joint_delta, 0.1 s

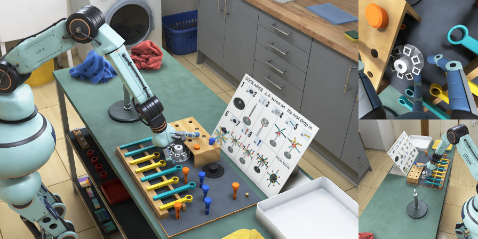R joints 41 47 99 49 22 96, 468 -345 40, 35 0 -94, -94 2 -35, 103, tips 0 -117 122, 27 16 147, -27 15 147. Torso joints 315. Base. Camera -159 -1608 1158, 38 73 -56, 89 -46 0

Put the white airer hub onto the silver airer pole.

R500487505485505517501t500500500i500500500m500500500 B500500500
